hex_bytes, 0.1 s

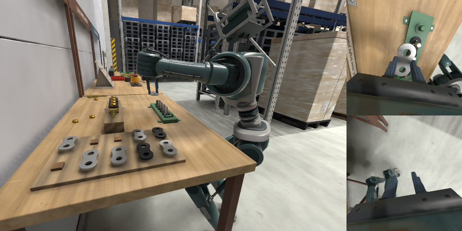R 311 141 1374, -1 100 0, 63 0 78, 38. L -110 182 917, 11 99 4, 94 -11 33, 34. Base. Camera 307, 1 33 94, 100 -4 0

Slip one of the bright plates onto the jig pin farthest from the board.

800800800800800800A748F0897833800800800FFF800800800
